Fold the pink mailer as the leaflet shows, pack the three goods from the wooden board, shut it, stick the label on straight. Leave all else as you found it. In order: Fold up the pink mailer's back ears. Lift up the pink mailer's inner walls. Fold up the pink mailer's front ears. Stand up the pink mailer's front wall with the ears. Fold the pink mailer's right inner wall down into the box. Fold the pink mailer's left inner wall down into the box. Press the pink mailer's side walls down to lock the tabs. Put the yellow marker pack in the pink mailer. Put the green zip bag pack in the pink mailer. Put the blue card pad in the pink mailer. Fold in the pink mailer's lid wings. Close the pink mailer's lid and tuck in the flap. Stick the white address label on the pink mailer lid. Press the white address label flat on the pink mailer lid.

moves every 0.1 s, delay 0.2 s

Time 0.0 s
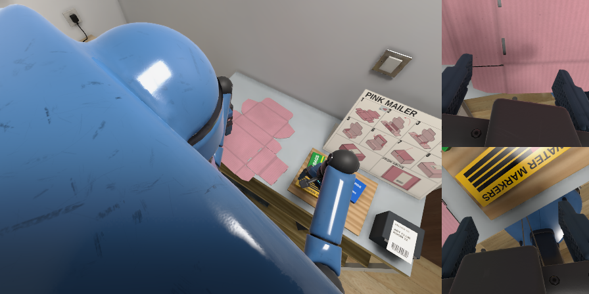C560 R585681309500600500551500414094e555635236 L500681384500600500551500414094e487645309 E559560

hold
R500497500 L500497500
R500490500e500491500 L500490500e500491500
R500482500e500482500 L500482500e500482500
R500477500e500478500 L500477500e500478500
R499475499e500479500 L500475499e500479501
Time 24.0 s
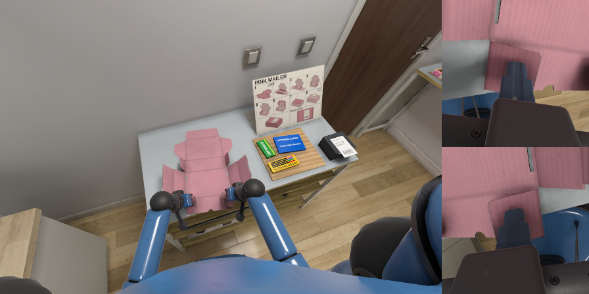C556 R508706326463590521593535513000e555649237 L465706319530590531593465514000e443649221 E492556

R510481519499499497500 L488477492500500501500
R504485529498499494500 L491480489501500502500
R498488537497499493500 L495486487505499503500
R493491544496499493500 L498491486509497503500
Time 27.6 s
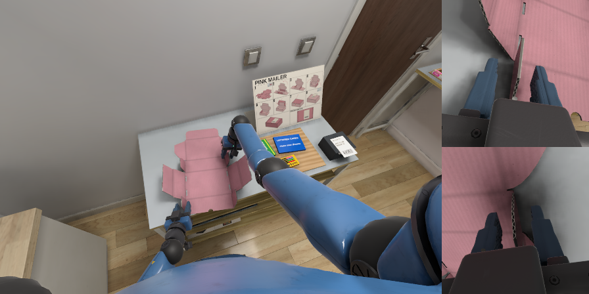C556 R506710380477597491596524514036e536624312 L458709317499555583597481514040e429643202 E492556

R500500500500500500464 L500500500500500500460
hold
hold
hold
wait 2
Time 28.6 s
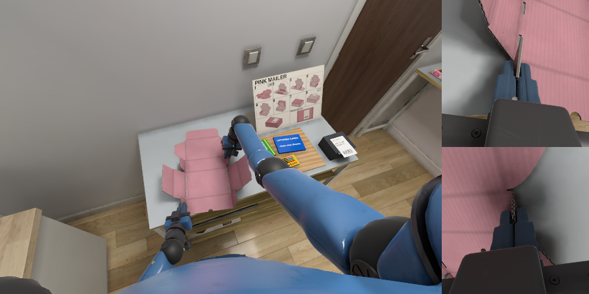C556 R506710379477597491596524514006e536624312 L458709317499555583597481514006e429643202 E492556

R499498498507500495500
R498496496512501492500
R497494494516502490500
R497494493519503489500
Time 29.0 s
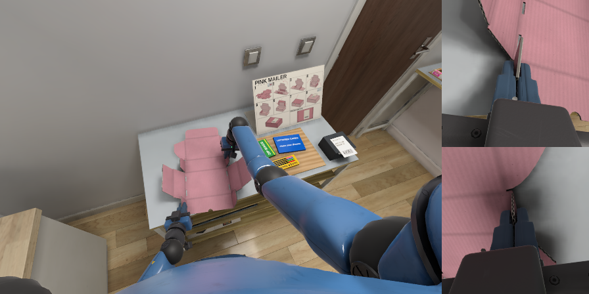C556 R506709379484599502598515515006e536632303 L458709317499555583597481514006e429643202 E492556

R497494492520503488500
R496495491521504489500 L500500501501500500500
R497496491521505491500
R498497490522504494500
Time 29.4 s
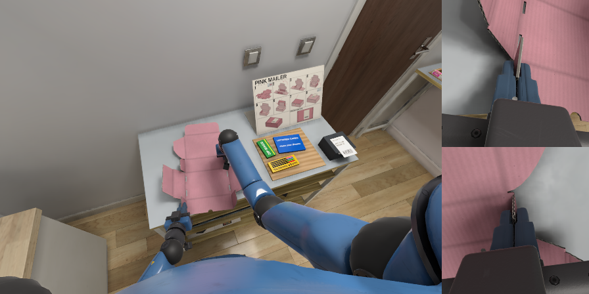C556 R504706376503595532599493511006e535642285 L458709317499555583597481514006e429643202 E492556

R499497489524503497500
R500498487525502500500
R501498486525501503500
R501500486525501503500
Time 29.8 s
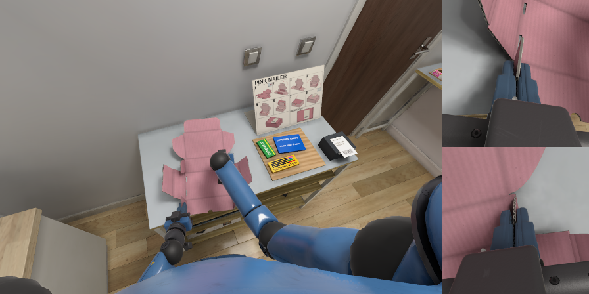C556 R504704372511580559599485502006e538647272 L458709317499555583597481514006e429643202 E492556

R501502486524501503500
R500504489519499503500
R500505493511498503500
R500505500498497502500
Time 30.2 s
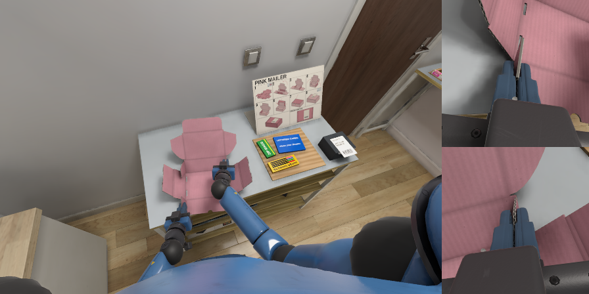C556 R505703367509549587599490496006e546650256 L458709317499555584597481514006e429643202 E492556

R500506505486496501500
R501506509479495501500
R501506511476494501500
R500507512474494502500 L500500503499500500500
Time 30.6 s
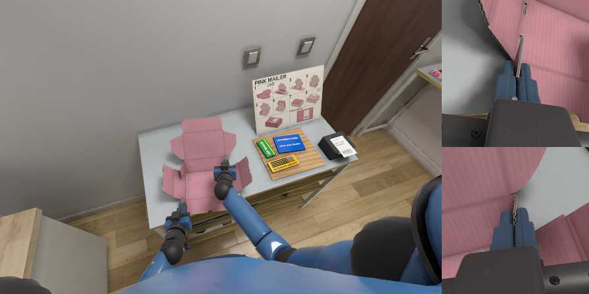C556 R505703369503562579600492502006e546650258 L458709317499555584597481514006e429643202 E492556

R500508513472494503500 L500499503497500501500
R500508511474494503500 L501498504493500501500
R500508509479495503500 L501497506490500502500
R500506505486497502500 L501496508486500502500
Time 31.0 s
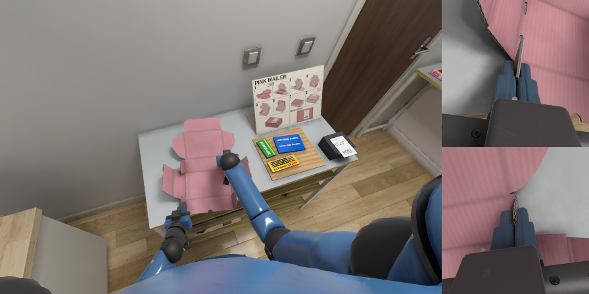C556 R505705374495587548599499513006e541647273 L458708318498559580597483515006e430643203 E492556

R500505502492499501500 L501496509481501502500
R499503500496499501500 L502496510478502502500
L502496511477502501500
L502497513476502501500
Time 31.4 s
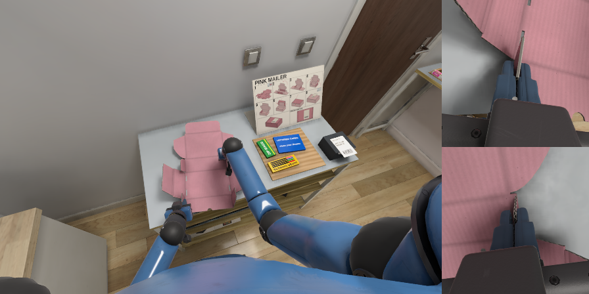C556 R505706376492593536599503515006e539644281 L459707320496579561598492517006e435646210 E492556

L502498513476502501500
L501499514476503500500
L501500514476503499500
L500502514475502498500
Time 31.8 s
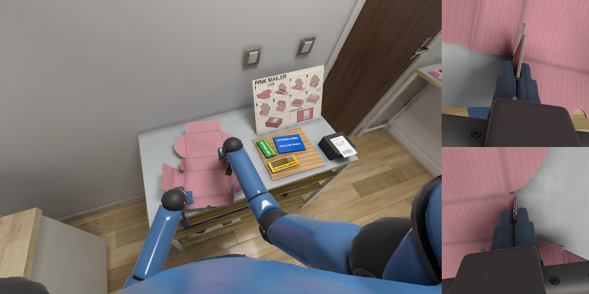C556 R505706376492593537599503515006e539644280 L459705325496596528599500514006e443650231 E492556

L500504514474501496500
L500506513474500496500
L499507511475500496500
L499508510476500496500
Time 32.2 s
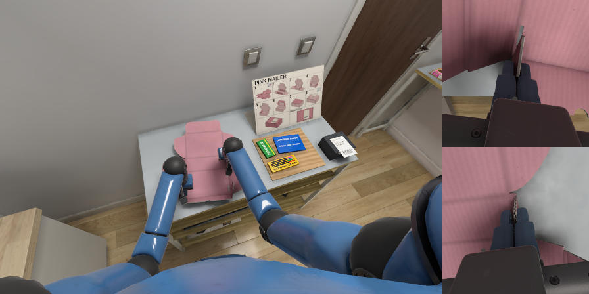C556 R505706376492593536599503515006e539644281 L458705330499600494599502512006e446649251 E492556

L500509508478500496500
L500508506482500497500
L500508504485499497500
L499506503488499498500
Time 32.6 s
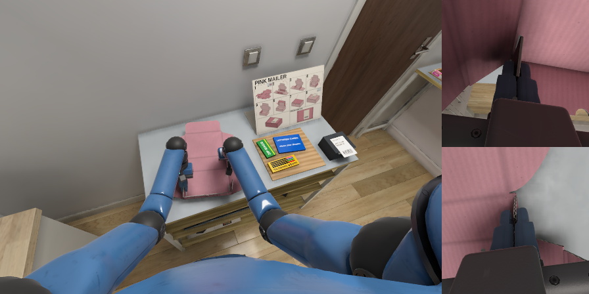C556 R505706375492593536599503515006e539644280 L458707334504591459599501510005e448639278 E492556

L499505502492500499500
L500503500496500500500
hold
hold
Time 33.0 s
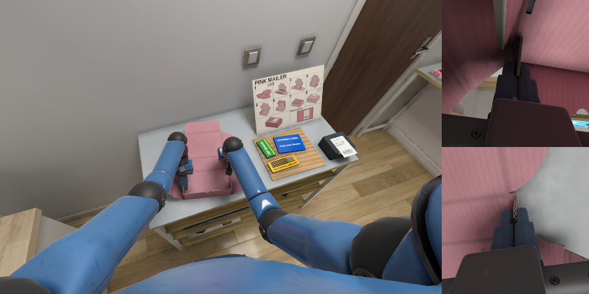C556 R505706375491593535599503516006e539644280 L458709335506583444599500510005e448627296 E492556

R500503498500501500528
R500502497
R501500495499501500500
R501497494499501501500
R502487493498500502500
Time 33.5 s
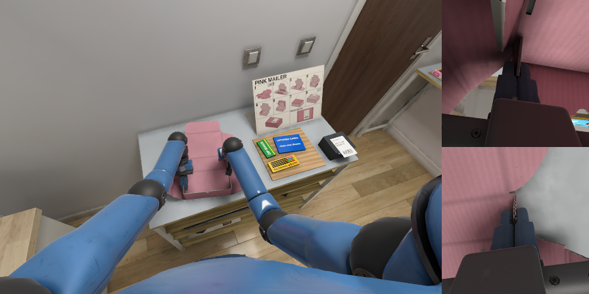C556 R506706375492593535599503515007e539645279 L458709335506583444599500510005e449627296 E492556

R503479491497498502500
R499478484497488499500
R494482476497476496500
R488489467498464493500
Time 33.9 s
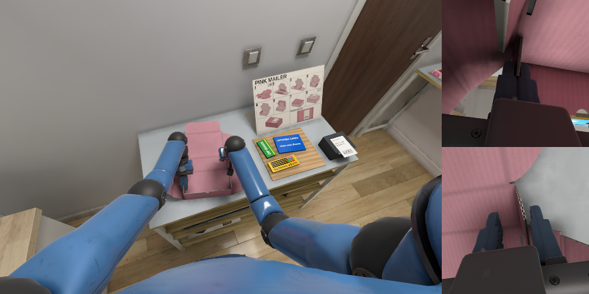C556 R506701372490594533599505515034e540645278 L458709335506583444599500510005e449627296 E492556

R484494460499454490500
R481498457499449490500
R481499457499447492500
R481500457499448494500
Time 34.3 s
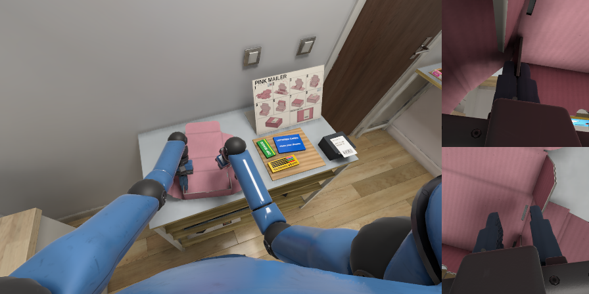C556 R502695357485596523578497562034e542647271 L458709335506583444599500510005e449627296 E492556

R483502459499452495500
R487507465498464497500
R490513474496477499500
R493520483495489500500
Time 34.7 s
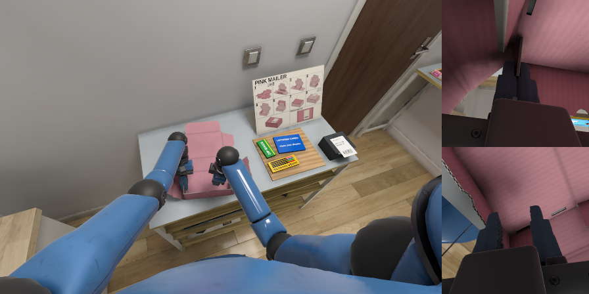C556 R493695336483598508504493600034e543649263 L458709335506583444599500510005e449627296 E492556

R495524491495497500500
R496524497496500500500
R497523499497500500500
R497518500498500500500
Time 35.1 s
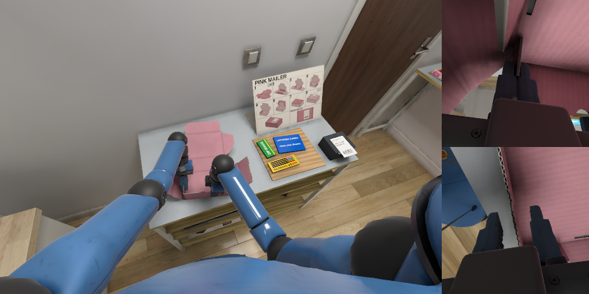C556 R490704330483598498489500599034e542649263 L458709335506583444599500510005e449627296 E492556

R498511501499500500500
R499505500
R500501500
hold
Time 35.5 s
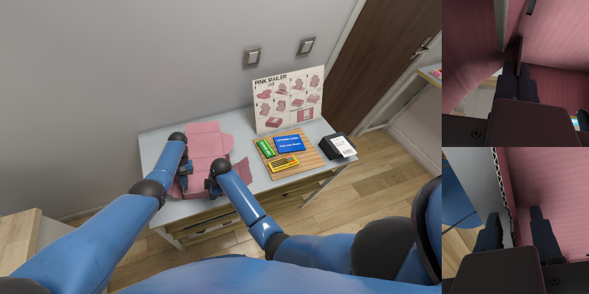C556 R489711330483598496489502599034e541649265 L458709335506583444599500510005e449627296 E492556

hold
R500500500500500500466
hold
hold
hold
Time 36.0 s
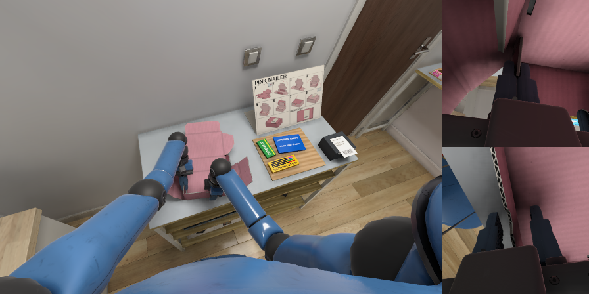C556 R489711330483598496489502599031e541649265 L458709335506583444599500510005e449627296 E492556

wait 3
R500501500
R500503500
R500505501
R500506501
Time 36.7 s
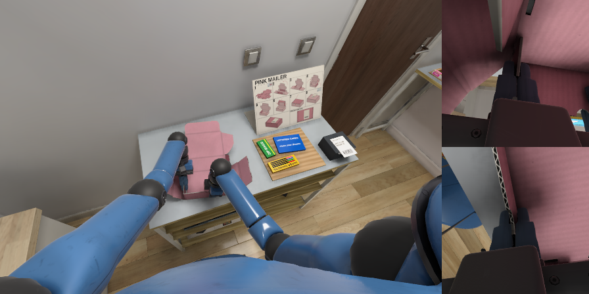C556 R489712330483598496488502599007e541649265 L458709335506583445599500510005e449626296 E492556

R500507501
R500508501
hold
hold
L499501500500500500540
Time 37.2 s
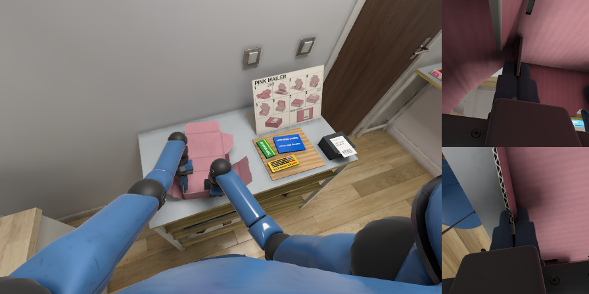C556 R488712330483598496488502599007e541649265 L458709336506583445599500510005e449626297 E492556

L499501500501500500540
L498501500502501500540
L498500500504502500540
L498496502509502501540
R500508500 L498491504514501502540
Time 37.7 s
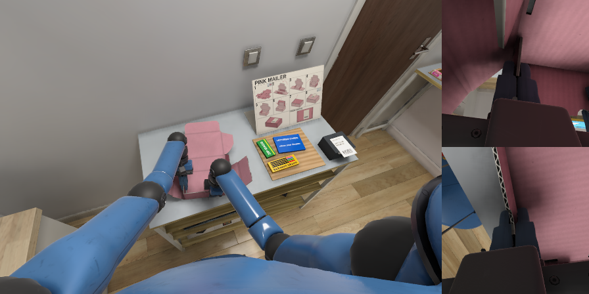C556 R488712330483598497488501599007e541649265 L458709336506584446600500510012e448628295 E492556

L499485504517501501533
L499481505519501501500
L498480508519507500500
L498480513517516498500
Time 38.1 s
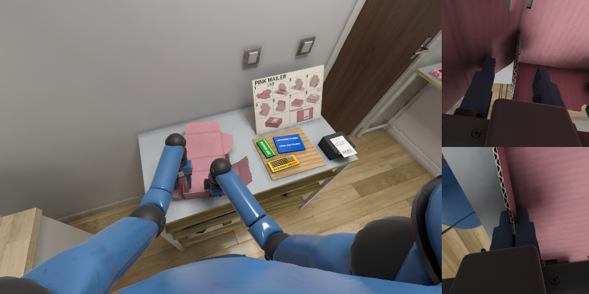C556 R488712330483598496488502599007e541649266 L457704337503594467600499507050e448641275 E492556

L496486521513528497500
L494494530509541496500
L493498535506548496500
L493499536504550497500
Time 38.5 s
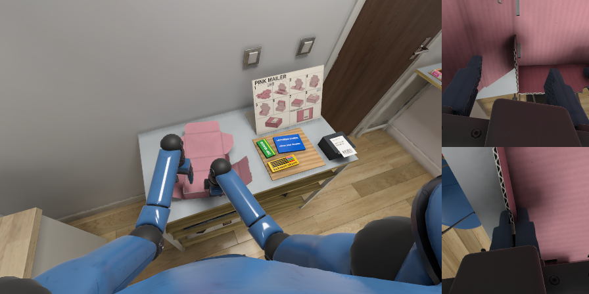C556 R488712331483598496488502599007e541649266 L456696344500599490596497474074e447643272 E492556

L493500535504550498500
L494501534504550498500
L495505528504543499500
L496511521503532499500
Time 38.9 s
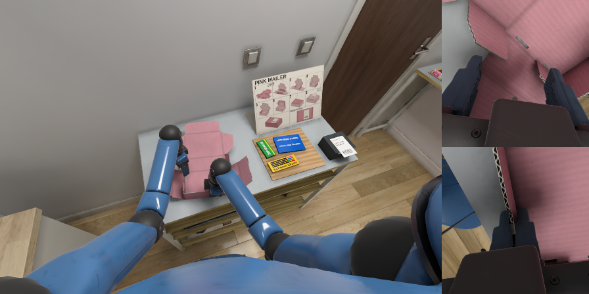C556 R488712330483598496488502599007e541649265 L453696357500600496559497420074e447639280 E492556

L497515511502519500500
L499517502501508500500
L501514496
L501508493
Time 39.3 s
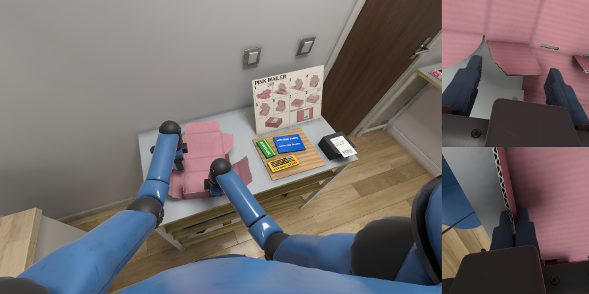C556 R488712330483598496488502599007e541649265 L451700366500600500513500401074e447634287 E492556

L501503492500500500500
L501500490
L502498489
L503497488
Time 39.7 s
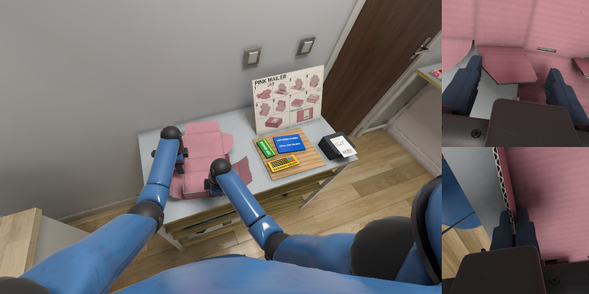C556 R488712330483598496488502599007e541649266 L452703363500600501511501401074e447636284 E492556

L503497487
L503498486
L503500487
L503501487
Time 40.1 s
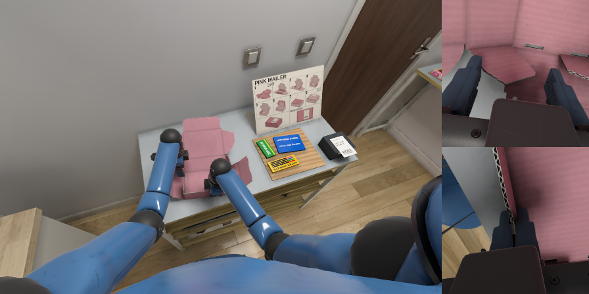C556 R488712330483598496488502599007e541649266 L453701358500600502511502401074e447640278 E492556

L502502486
L502503486
L502505487
L502506488
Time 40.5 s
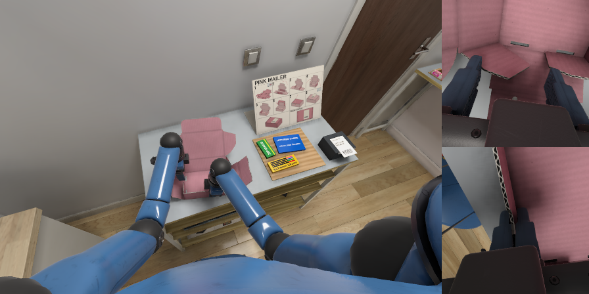C556 R488712330483598496488502599007e541649266 L454700352500600502511502401074e447643271 E492556

L502506488
L502507488
L503508490
L503508491
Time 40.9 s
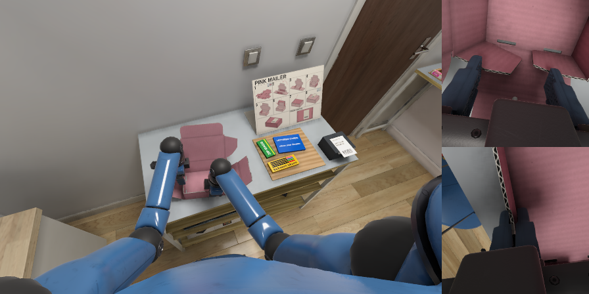C556 R488712331483598496488502599007e541649266 L455700348500600502511502401074e447644268 E492556

L502508492
L501507495
L500506497
hold
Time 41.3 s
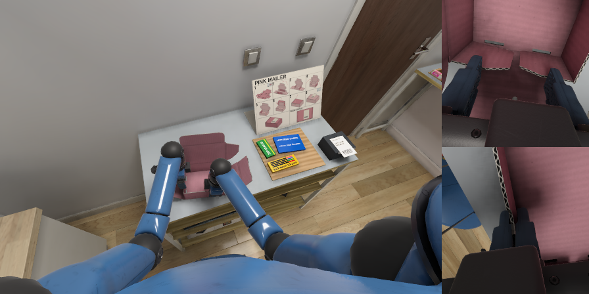C556 R488712331483598496488502599007e541649266 L456701344500600502511502401073e447646264 E492556

hold
R501507500499501499540 L501506498498500500487
R501506500499501499540
R502504501499501499540 L501506499
R503501501499500499540 L502506500497500499500
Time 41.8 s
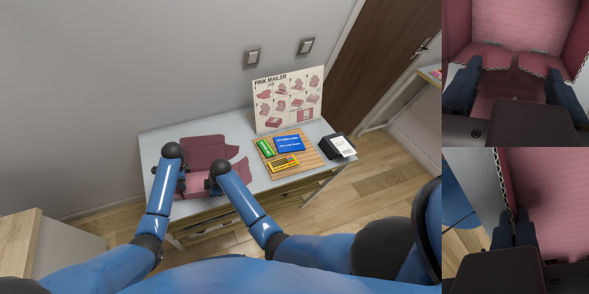C556 R488712330483598496488502599007e541649266 L456701344500600502511502401073e447646264 E492556

R504493500501500500540
R504482501503500500540 L502505502
R506471502505501500531
R509464503506504501500
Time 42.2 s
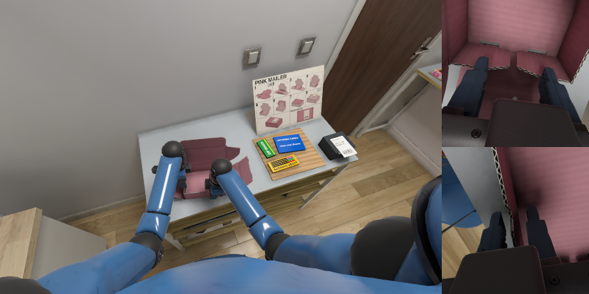C556 R490710330483598497489502599034e542649265 L457701343500600499511499401060e447645265 E492556

R518466508505514501500
R527471514503526501500
R537479521500540502500
R545485526499551503500
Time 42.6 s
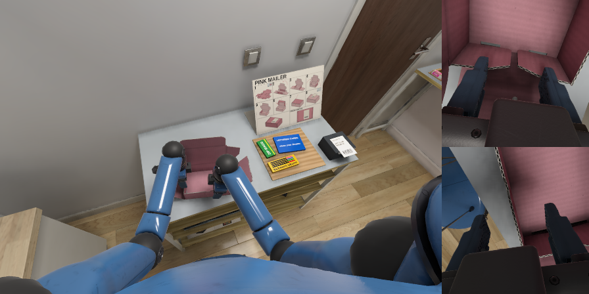C556 R496694332482598508504493600065e546650259 L457702344500600500512500401060e447645265 E492556

R549488527499555505500
R550490527499555506500
R550491528499552508500
R549493528499546510500
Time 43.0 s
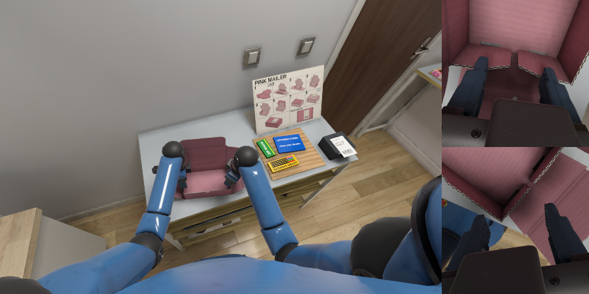C556 R516687343486597519573497569065e548650259 L457702344500600500512500401060e447645265 E492556

R547501526499533512500
R544509523499519513500
R534520519500509512500
R522527514502503510500
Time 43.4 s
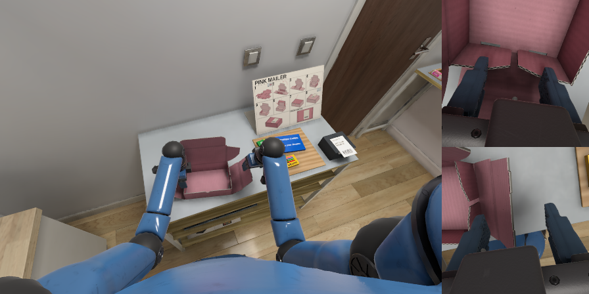C556 R537686354483595525598513515065e551649263 L457702344500600500512500401060e447645265 E492556

R505523508504501506500
R489513504504501503500 L500505501
R474498500
R464485498501500500500
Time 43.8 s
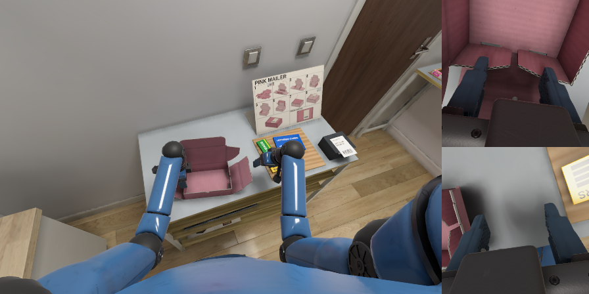C556 R544695359472591530596526510065e551649262 L457702343500600500512500401060e447645265 E492556

R458483497
R455488496
R454496496
R455503496
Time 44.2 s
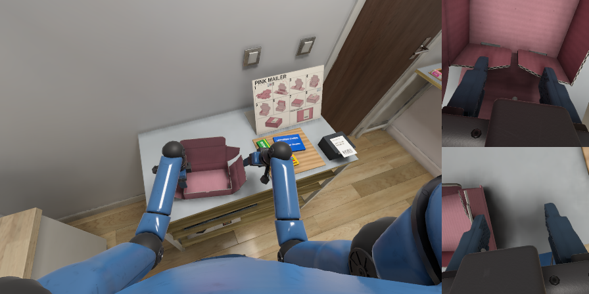C556 R528690358472591532596526511065e550650261 L457702344500600500512500401060e447645265 E492556

R462509497502500500500
R470513498504500499500
R478515498505501499500
R486516498506501499500
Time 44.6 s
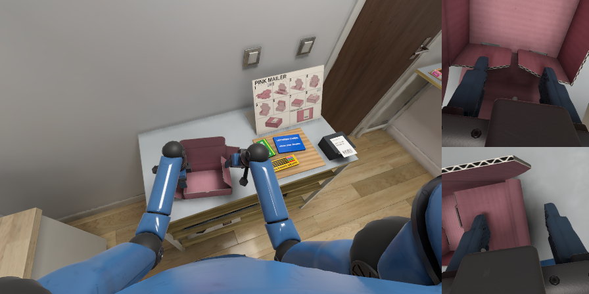C556 R512691356473591533596525511065e548650260 L457701344500600500511500401060e447645265 E492556

R491517499507501498500
R495516500507501497500
R499516500507501496500
R501516501507501495500
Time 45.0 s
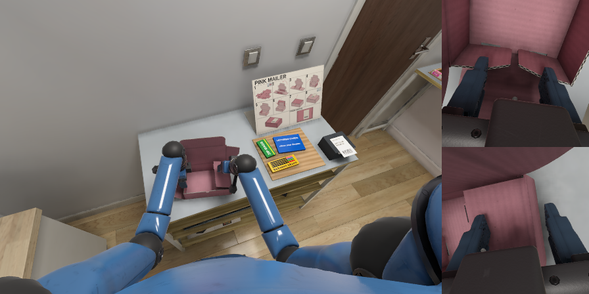C556 R504698355477587543597521511065e548650255 L457702344500600500511500401060e447645265 E492556

R504516501507501494500
R507514501507501493500
R507513503506500493500
R506513504504500494500
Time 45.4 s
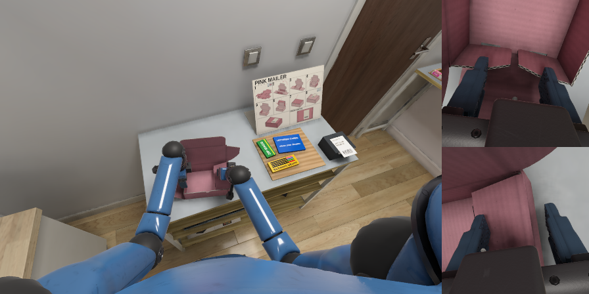C556 R505705355484583553599512511065e550650252 L457702344500600500511500401060e447645265 E492556

R504513505502500495500
R502512507501500496500
R501510507501500497500
R500506505500500497500
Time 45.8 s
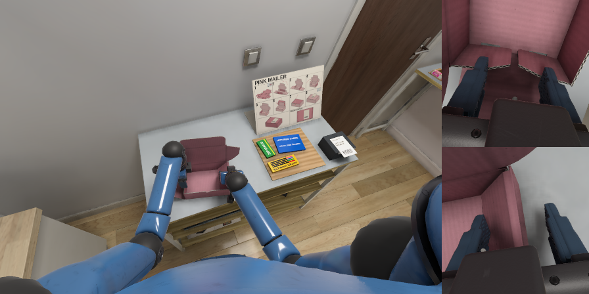C556 R508710356491581558599503512065e549650253 L457702344500600500511500401060e447645265 E492556

hold
R500502502
hold
hold
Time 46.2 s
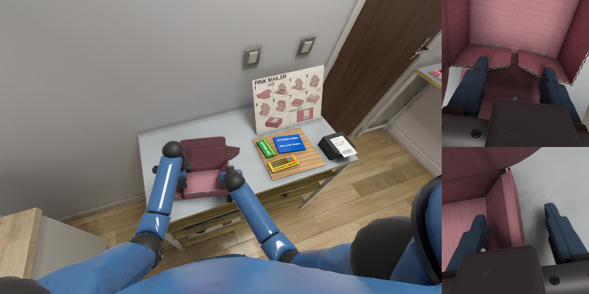C556 R508712357493581558599500512065e549650254 L457702344500600500511500401060e447645265 E492556

R500501501500500500460 L499505501499500500505
R500501501500500500460
R500501501500500500460
hold
R501500501500501500460
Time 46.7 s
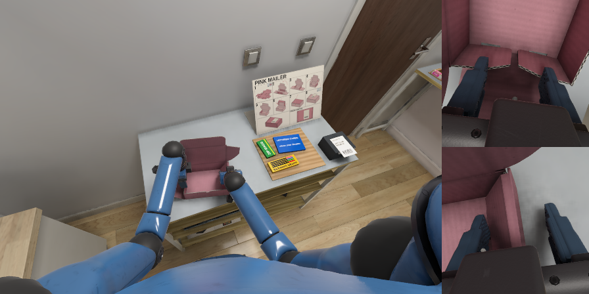C556 R508712357493581558599500512058e549650254 L457702344500600500511500401060e447645265 E492556

R501500501500501499463
R502501501500500499500
hold
L500506499
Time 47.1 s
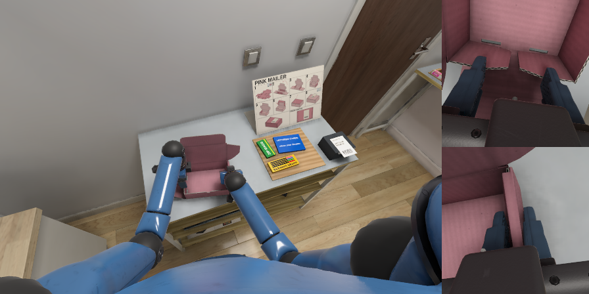C556 R508711358491581559599502512017e549650254 L457701344500600500511500401065e447645265 E492556

L499501498
L499493496499499500500
L497484495500493500500
L493476495502486499500
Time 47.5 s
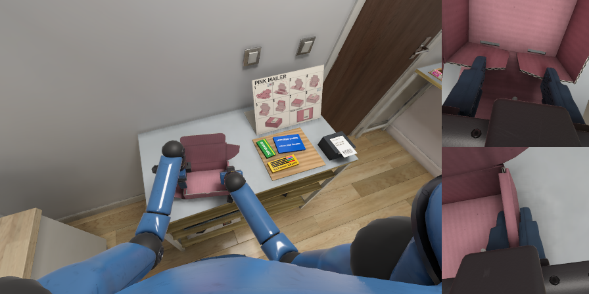C556 R508712357493581559599500511013e549650253 L457700343500600499511499401065e447645264 E492556

L486478496505473498500
L479482498507460498500
L474486498507452496500
L472488499508449494500
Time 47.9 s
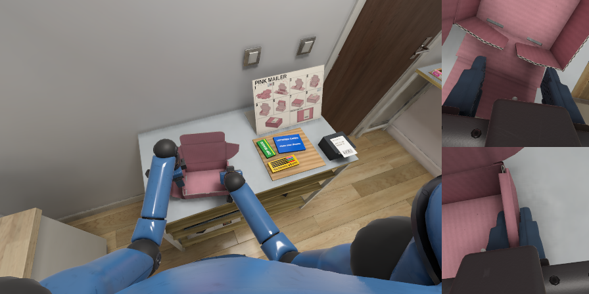C556 R508712357493581559599500511013e549650253 L451690341501600507550505414065e445647259 E492556

L471490500509447492500
L470490500508448490500
L468493501507456487500
L464498504506466486500
